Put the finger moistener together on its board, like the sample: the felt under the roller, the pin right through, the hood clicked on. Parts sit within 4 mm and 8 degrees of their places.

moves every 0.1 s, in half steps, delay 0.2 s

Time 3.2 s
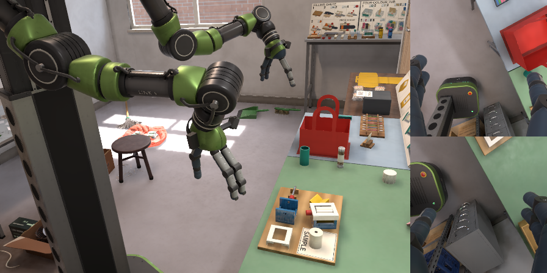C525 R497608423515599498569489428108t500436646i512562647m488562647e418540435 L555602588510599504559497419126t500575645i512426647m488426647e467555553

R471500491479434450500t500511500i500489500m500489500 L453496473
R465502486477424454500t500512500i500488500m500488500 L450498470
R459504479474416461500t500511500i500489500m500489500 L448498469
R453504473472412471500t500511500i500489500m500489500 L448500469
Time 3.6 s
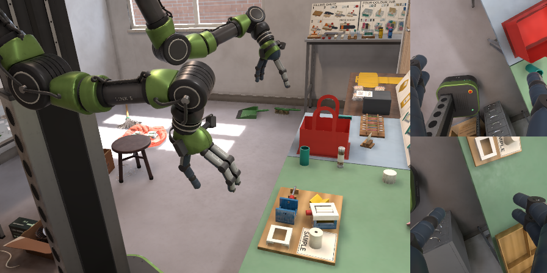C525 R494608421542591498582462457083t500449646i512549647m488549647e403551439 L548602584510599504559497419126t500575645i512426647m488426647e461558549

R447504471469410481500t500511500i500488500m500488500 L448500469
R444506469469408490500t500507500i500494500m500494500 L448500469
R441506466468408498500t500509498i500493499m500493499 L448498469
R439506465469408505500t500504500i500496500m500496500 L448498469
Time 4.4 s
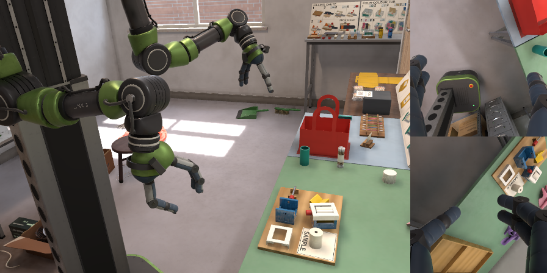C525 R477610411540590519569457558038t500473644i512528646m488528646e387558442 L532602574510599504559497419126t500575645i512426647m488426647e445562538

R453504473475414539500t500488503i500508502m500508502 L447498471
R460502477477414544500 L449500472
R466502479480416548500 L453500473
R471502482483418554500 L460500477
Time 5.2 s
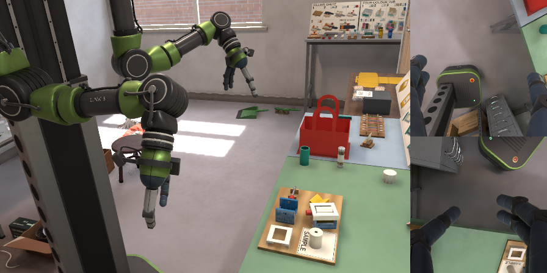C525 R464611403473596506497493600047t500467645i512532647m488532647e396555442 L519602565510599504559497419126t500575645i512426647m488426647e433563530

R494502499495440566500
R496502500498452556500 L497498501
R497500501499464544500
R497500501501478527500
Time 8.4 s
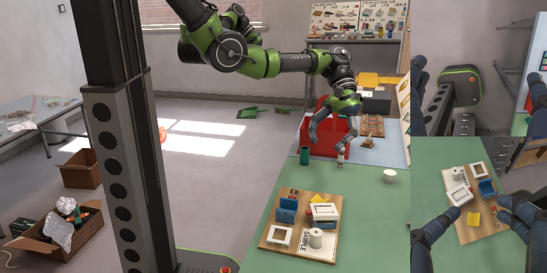C525 R572612473451572450419484557047t500467645i512532647m488532647e503548480 L538602642506599508591497460126t500575645i512426647m488426647e480563566

hold
hold
hold
hold
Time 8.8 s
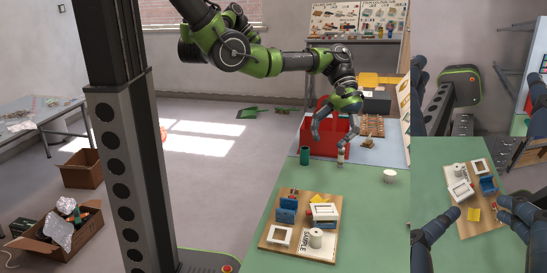C525 R572611474452572450418484556047t500467645i512532647m488532647e506548482 L537601642507599509592497461126t500575645i512426647m488426647e482563568

hold
hold
hold
hold
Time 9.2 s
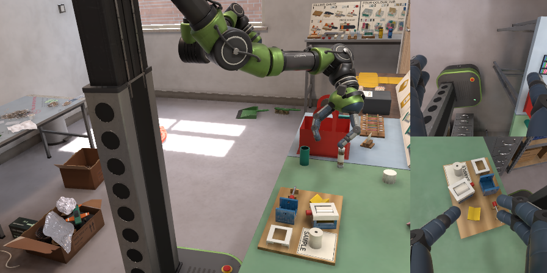C525 R574612475452572450418484556047t500467645i512532647m488532647e507547483 L538602643506599509592498461126t500575645i512426647m488426647e482563568

hold
hold
hold
hold
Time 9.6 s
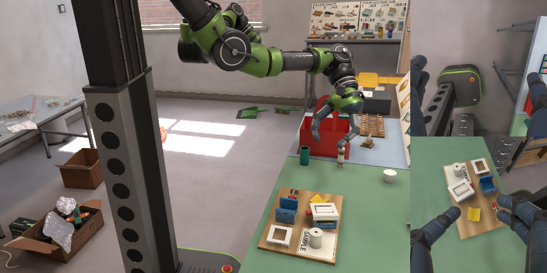C525 R573611474452572450418484556047t500467645i512532647m488532647e507547483 L537602643507599509592497461126t500575645i512426647m488426647e482563568

R496506498e500506500 L498504499e500506500
R496518498e500518500 L496516498e500520500
R495536496e502536501 L495534496e500536500
R497552496e504546502 L496552498e500548500
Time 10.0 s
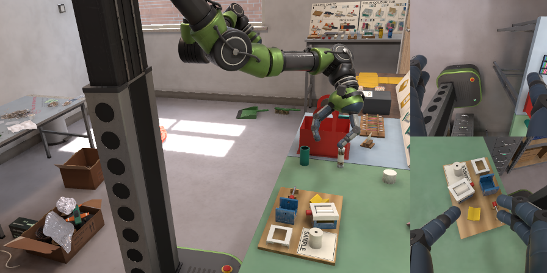C525 R573613475452572450418484556047t500467645i512532647m488532647e507548483 L538603643506599509592497461126t500575645i512426647m488426647e482564568

R498564499e505550503 L498564499e498554499
R498564499e505550503 L498564499e500556500
R498558499e504552502 L498558499e500554500
R498552499e502554501 L496552498e500554500
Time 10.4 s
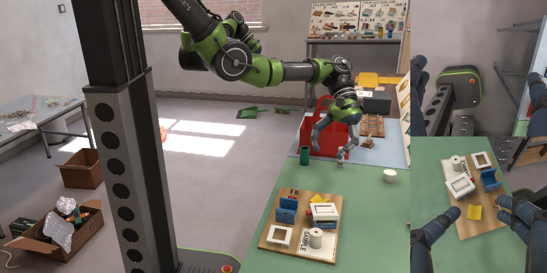C525 R573622475452572450419484556047t500467645i512532647m488532647e507556483 L538613643507599509592497461126t500575645i512426647m488426647e482572568

R496550498e500554500 L496550498e500554500
R496552498e500554500 L497550496e500554500
R496552498e502554501 L497552496e500554500
R498546499e500554500 L498546499e501554503
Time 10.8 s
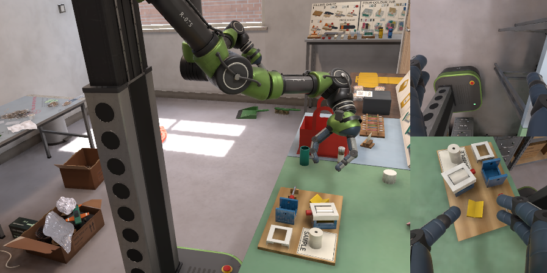C525 R573631475452572450418484556047t500467645i512532647m488532647e507565483 L537622643507599509592497461126t500575645i512426647m488426647e482581568

R498532499e498548499 L498534499e501548503
hold
hold
hold
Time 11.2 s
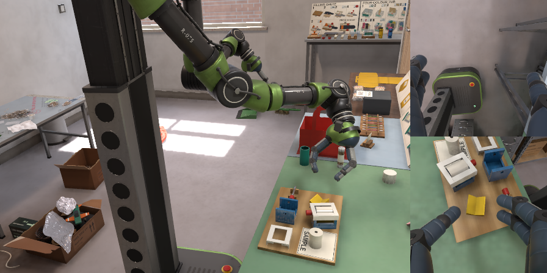C525 R573637475452572450418484556047t500467645i512532647m488532647e507573483 L538628643506599509592498461126t500575645i512426647m488426647e482589568

hold
R494514493
R490530489
R485552480500498500500
R481566475
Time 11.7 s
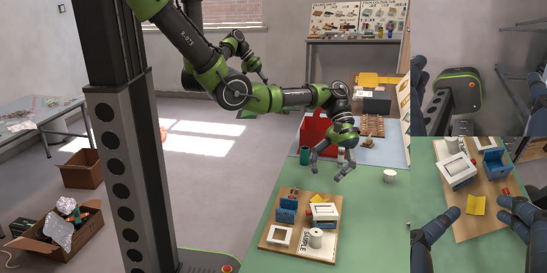C525 R573639474452572450418484556047t500467645i512532647m488532647e507574482 L537628643507599509592497461126t500575645i512426647m488426647e482589568

R479568475
R480562477
R484546483
R488532488
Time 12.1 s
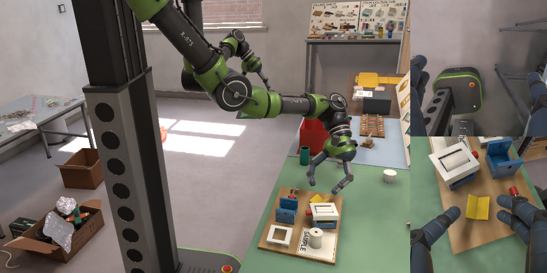C525 R570649471452572449418484555047t500467645i512532647m488532647e507574482 L538628643507599509592497461126t500575645i512426647m488426647e482589568

hold
hold
R498502499
hold
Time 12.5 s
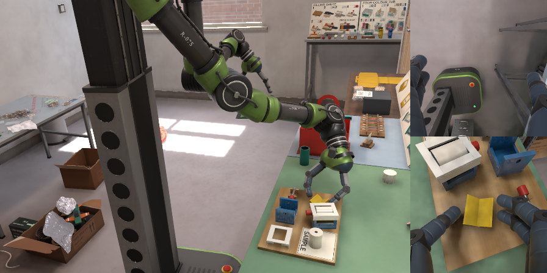C525 R569654469452572449418484555047t500467645i512532647m488532647e507574481 L538628643507599509592497461126t500575645i512426647m488426647e482589568

hold
hold
R498496499498498499500t500508500i500491500m500491500
Rt500502500i500499500m500499500
Rt500506499i500495499m500495499
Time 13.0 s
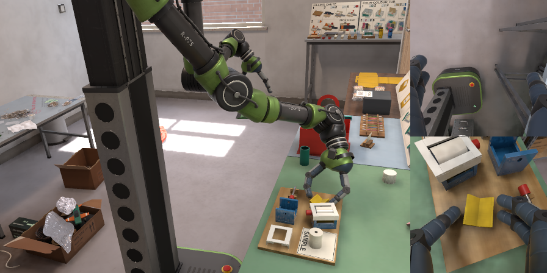C525 R569654469452572449418484555047t500467645i512531647m488531647e507574481 L538628643506599509592497461126t500575645i512426647m488426647e482589568

Rt500505500i500495500m500495500
R499498497i500495500m500495500
Rt500504500i500496500m500496500
Rt500502500i500499500m500498500
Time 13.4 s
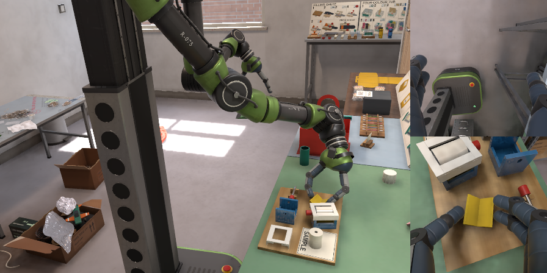C525 R569654469453572448417485554034t500474645i512525646m488526647e507574481 L537628643507599509592497461126t500575645i512426647m488426647e482589568

R499500497t500506498i500496499m500494498
Rt500511496i500493498m500490497
Rt500512496i500492498m500488497
Rt500512497i500493498m500487497
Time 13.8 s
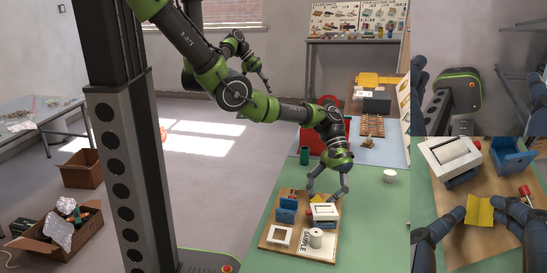C525 R569654469453572448417485554032t500475645i512523646m488526647e507574481 L538628643506599509592497461126t500575645i512426647m488426647e482589568

Rm500486496
Rm500484496
hold
hold
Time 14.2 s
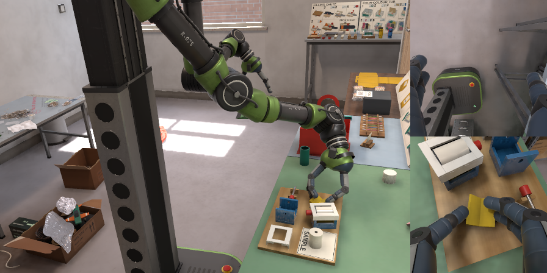C525 R569654469453572448417485554025t500478645i512514644m488527647e507574481 L538628643506599509592497461126t500575645i512426647m488426647e482589568

hold
R495498497
hold
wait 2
R496488498
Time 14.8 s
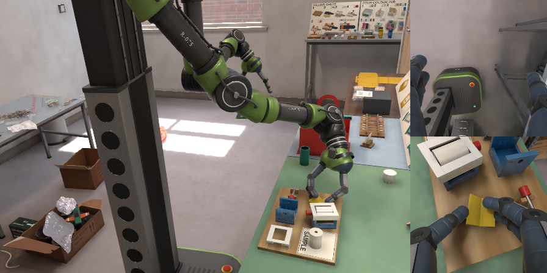C525 R569654469453572448417485554025t500478645i512514644m488527647e506574481 L538628643506599509592497461126t500575645i512426647m488426647e482589568

R495472497500498500500
R482446491499490502500
R464424483501482503500
R431416468501472503500
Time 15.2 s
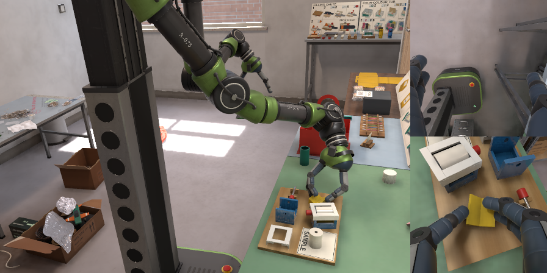C525 R568652469453572448417485554024t500479645i512514644m488527647e505575481 L538628643506599509592497461126t500575645i512426647m488426647e482589568

R404420455503464504500
R388452447502460505500
R390484448500460504500
R413512459499466506500
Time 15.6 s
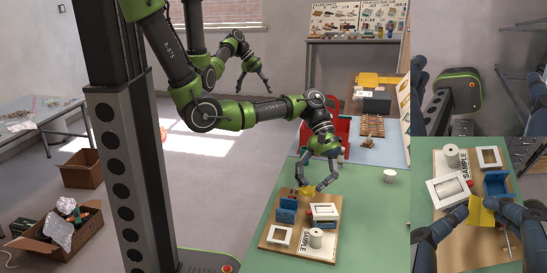C525 R558639464461572442410483540024t500479645i512514644m488527647e486584475 L537628643506599509592497461126t500575645i512426647m488426647e482589568

R442524473500474504500
R471522486
R486512493499492502500
hold
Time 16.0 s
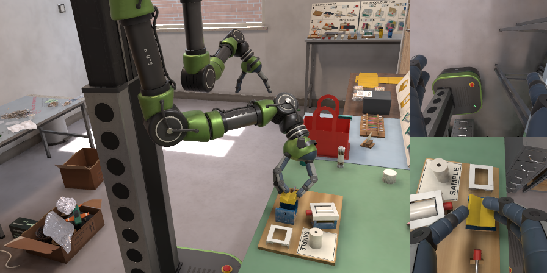C525 R545641457471571436404481521024t500479645i512514644m488527647e463589466 L537628643507599509592497461126t500575645i512426647m488426647e482589568

hold
R498500499
hold
R497502501t500509497m500483495
R497504501
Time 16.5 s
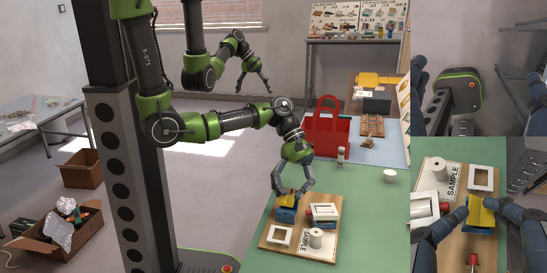C525 R544641457472571435404480520024t500479645i512514644m488527647e462589466 L538628643506599509592497461126t500575645i512426647m488426647e482589568

R497508501503500499500
R499512502
R497520501
R497528501
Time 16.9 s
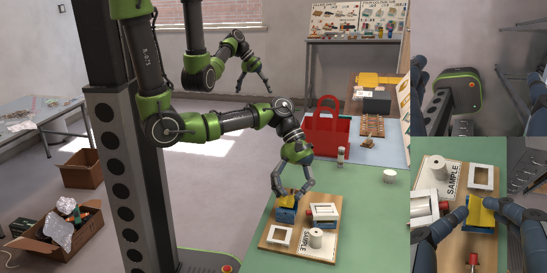C525 R544643457472571436404480520024t500479645i512514644m488527647e462589466 L538628643506599509592497461126t500575645i512426647m488426647e482589568

R498534499
R498536499
R498532499
R498526499
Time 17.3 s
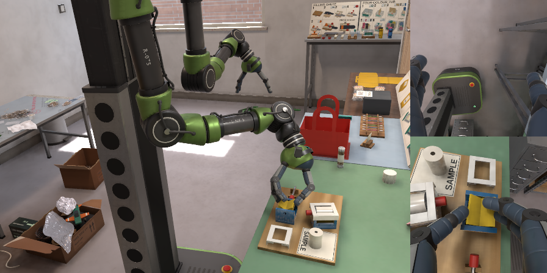C525 R544648457472572436404480520024t500479645i512514644m488527647e463589466 L538628643507599509592497461126t500575645i512426647m488426647e482589568

R498516499
R498508499
hold
hold
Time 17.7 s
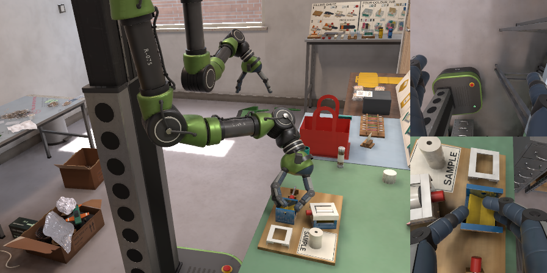C525 R544651457472572436404480520024t500479645i512514644m488527647e464589466 L538628643506599509592497461126t500575645i512426647m488426647e482589568

hold
R494498499t500504499m500491498
R491498500t500499500m500499500
Rt500499500i500502500m500502500
Rt500498500i500503500m500503500
Rt500497500i500505501m500504500
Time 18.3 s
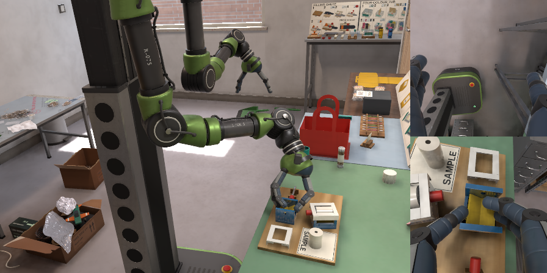C525 R544651457472572436404480520026t500477645i512514644m488527647e463589466 L538628643506599509592497461126t500575645i512426647m488426647e482589568

Rt500494500i500511501m500505500
Rt500493500i500512502m500502499
Rt500495500i500510501m500500499
Ri500507501
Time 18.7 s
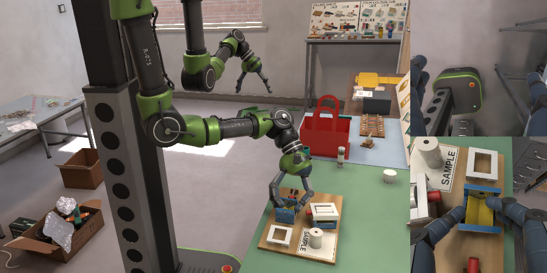C525 R543651457472572436404480520034t500473645i512519645m488531647e463589466 L538628643506599509592497461126t500575645i512426647m488426647e482589568

R498492499i500504501m500499500
R498482499
R499468497503504493500
R498454495509510486500
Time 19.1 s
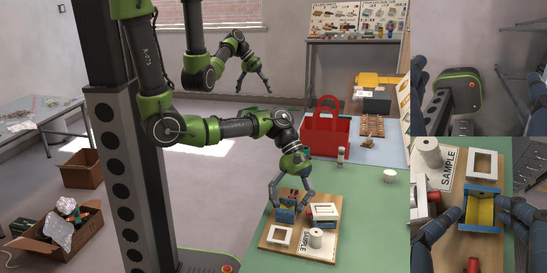C525 R543651457472572436404480520044t500469645i512529646m488531647e463589466 L538628643506599509592497461126t500575645i512426647m488426647e482589568

R497448488519522474500
R496448480530532459500
R496456467540542448500
R497466454544548439500
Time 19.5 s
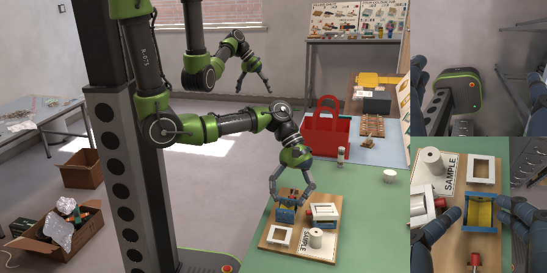C525 R544645457474576441404486524045t500469645i512530646m488531647e460589465 L538628643506599509592497461126t500575645i512426647m488426647e482589568

R498476444548550436500
R499482436549552434500
R500490429549552434500
R501496428548554432500
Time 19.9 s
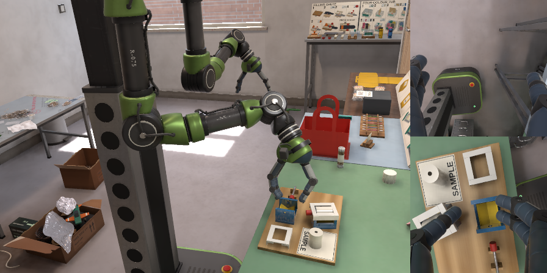C525 R544639451489594467412507547045t500469645i512530646m488531647e449589463 L537628643507599509592497461126t500575645i512426647m488426647e482589568

R501504428548554432500
R502510430548554432500
R504516435548552432500
R506522441547552434500
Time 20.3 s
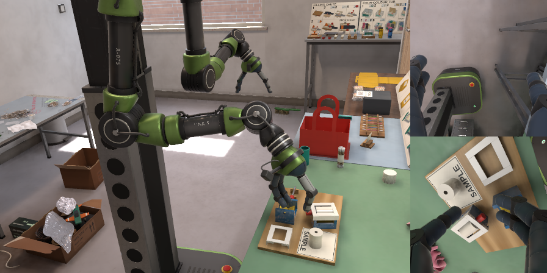C525 R545639439525597496440519578045t500469645i512530646m488531647e434586469 L537628643507599509592497461126t500575645i512426647m488426647e482589568

R505526452546550435500
R506530463543548441500
R504526478535540450500
R504520486526530464500
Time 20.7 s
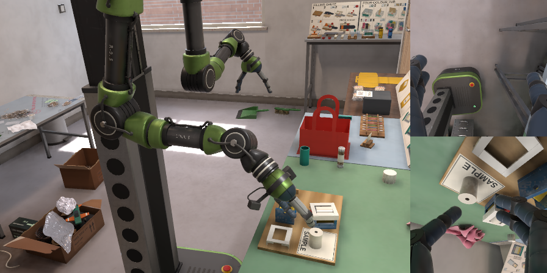C525 R547641430556583508468513594045t500469645i512530646m488531647e431585475 L537628643507599509592497461126t500575645i512426647m488426647e482589568

R501512494516518476500 L498498499
hold
hold
hold
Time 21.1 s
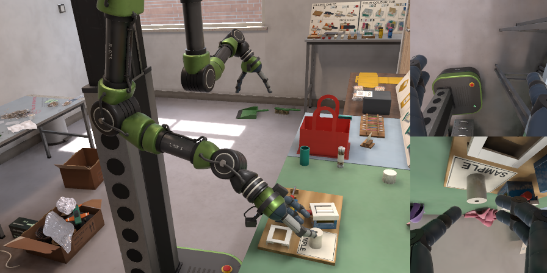C525 R548645428576565508489501599045t500469645i512530646m488531647e430584478 L537628643507599509592497461126t500575645i512426647m488426647e482589568

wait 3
R500500500
hold
hold
R503508499t500501500m500499500
R507516499t500503500i500498500m500497500
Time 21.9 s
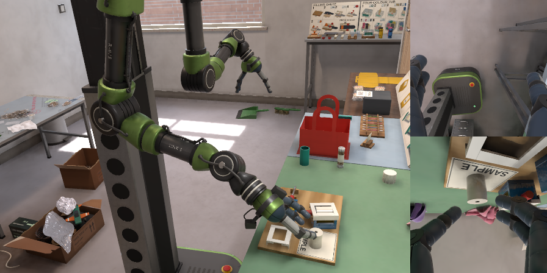C525 R549645428576564508490500599045t500469645i512530646m488531647e430584478 L537628643507599509592497461126t500575645i512426647m488426647e482589568

R512528497t500500501i500499500m500499500
R516536499t500500501
R516538499t500499500
R515534501
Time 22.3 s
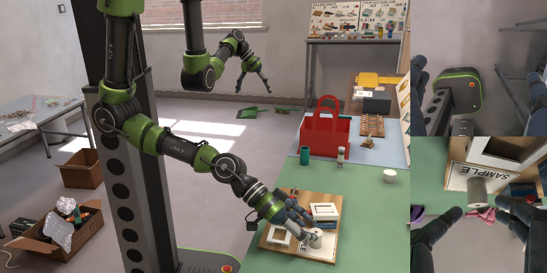C525 R550648427577564508490500599042t500470646i512529646m488529647e433585477 L537628643507599509592497461126t500575645i512426647m488426647e482589568

R511526501
R506518501
hold
hold
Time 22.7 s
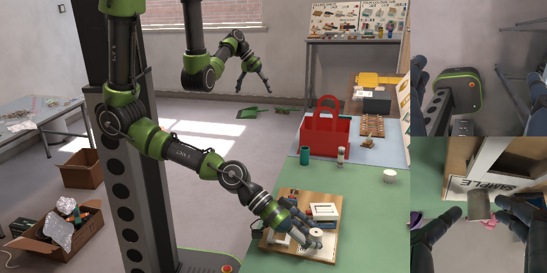C525 R552654427576564508490500599043t500469645i512529646m488529647e436586475 L537628643507599509592497461126t500575645i512426647m488426647e482589568

hold
hold
Rt500508500i500495500m500495500
R496500500t500510500
Rt500505500i500495500m500495500
